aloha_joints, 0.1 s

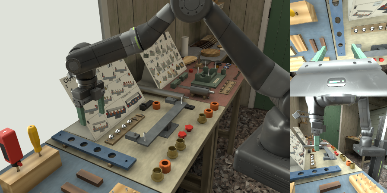R joints -42 55 53 0 72 30, 590 388 184, -1 0 -100, 20 -98 0, 84. Torso joints 502. Base. Camera -100 785 633, 65 -62 -44, -71 -70 -4
[-0.728, 0.965, 0.921, 0.007, 1.258, 0.525, 0.76, 0.502, 0.000, 0.000, 0.000]

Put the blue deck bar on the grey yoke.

[-0.706, 1.052, 0.857, -0.001, 1.227, 0.492, 0.76, 0.502, 0.000, 0.000, 0.000]
